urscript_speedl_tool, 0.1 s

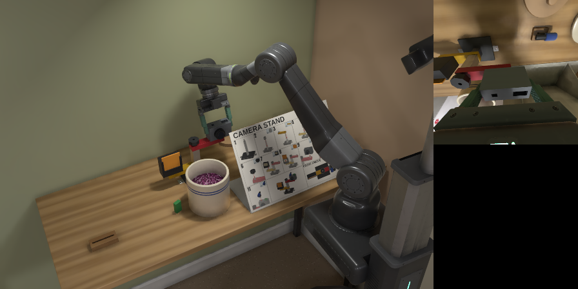R -44 993 1452, 18 91 -36, 89 0 46, 92. Base. Camera 1191, -3 60 80, 100 5 0

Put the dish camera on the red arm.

speedl(in_tool([0.000, 0.000, 0.000, 0.00, 0.00, 0.00]), a=5)
rq_move(9)
set_base([0.000, 0.000, 0.00])
